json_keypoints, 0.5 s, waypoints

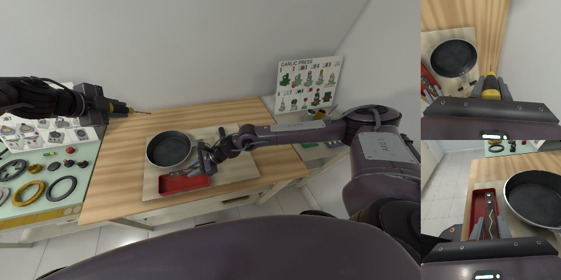R 390 21 78, -1 76 -65, 100 1 0, 29. L 550 213 306, 58 -41 -71, 77 0 63, 29. Base. Camera 128 -13 633, 59 -12 -80, -19 -98 0
{"right": {"points": [390.4, -70.9, 155.1, 365.4, 20.6, 77.6, 414.0, 20.9, 77.6]}, "left": {"points": [480.9, 262.1, 391.3, 569.0, 213.0, 321.9, 531.4, 213.2, 291.1]}, "base": [0.0, 0.0, 0.000]}

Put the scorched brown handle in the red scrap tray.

{"right": {"points": [376.6, -60.2, 150.7, 364.9, 31.8, 74.0, 384.9, 32.2, 74.0]}, "left": {"points": [481.3, 261.7, 392.2, 558.4, 213.7, 313.1, 542.9, 213.7, 300.5]}, "base": [0.0, 0.1, 0.000]}
